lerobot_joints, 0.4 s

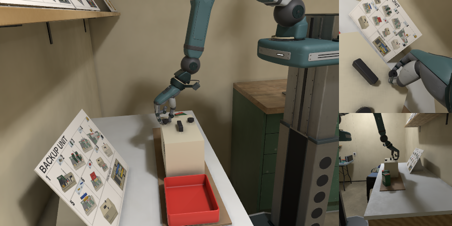R joints 0 54 113 -25 -2, 585 18 187, 0 -2 -100, 100 4 0, 9, tips 12 30 125, 16 65 126, 7 43 70. Torso joints 952. Camera 785 1007 587, -20 -92 -35, -97 23 -5
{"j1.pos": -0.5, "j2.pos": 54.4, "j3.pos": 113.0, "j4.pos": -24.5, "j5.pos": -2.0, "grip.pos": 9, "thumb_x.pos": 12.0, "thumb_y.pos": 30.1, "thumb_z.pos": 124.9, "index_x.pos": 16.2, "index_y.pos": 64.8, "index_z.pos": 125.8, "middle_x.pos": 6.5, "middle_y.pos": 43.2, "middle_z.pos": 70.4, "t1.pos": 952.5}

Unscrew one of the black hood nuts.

{"j1.pos": -0.5, "j2.pos": 54.5, "j3.pos": 113.0, "j4.pos": -24.5, "j5.pos": -2.1, "grip.pos": 8, "thumb_x.pos": 13.3, "thumb_y.pos": 28.1, "thumb_z.pos": 123.9, "index_x.pos": 16.1, "index_y.pos": 66.8, "index_z.pos": 124.8, "middle_x.pos": 6.4, "middle_y.pos": 43.3, "middle_z.pos": 69.8, "t1.pos": 952.5}
